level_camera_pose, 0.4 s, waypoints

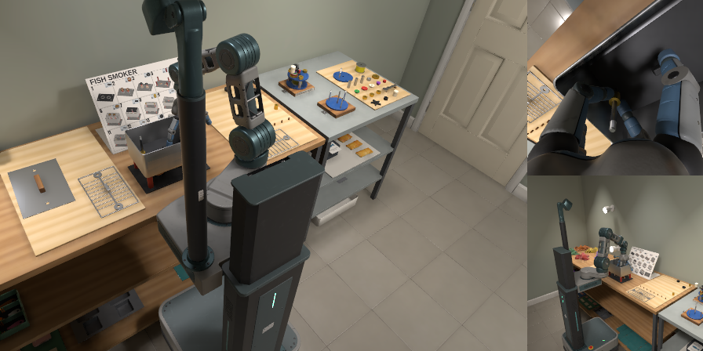R -199 920 1195, 5 100 3, -74 1 67, 12, tips 0 -16 156, 98 0 155, 0 15 157, -97 0 156. Base. Camera 1063, 6 68 73, 100 -9 0
R450730549505600503426501567012t500500500i500500500m500500500r500500500 B500500500

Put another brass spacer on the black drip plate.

R450735549505600503426501567000t500512493m500478487r499500500
